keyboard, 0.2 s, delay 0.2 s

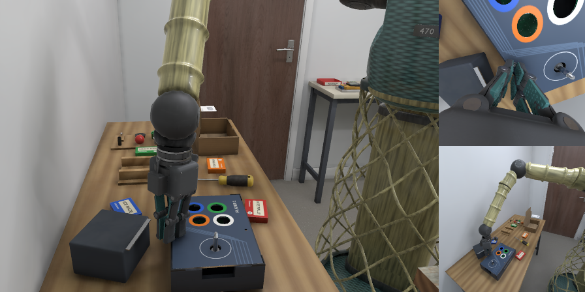R -81 415 569, -4 100 -7, 76 -1 -66, 8. Base. Camera 495, 1 38 92, 100 -3 0

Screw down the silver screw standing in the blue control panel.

> a1 r1 w7 e23 x8
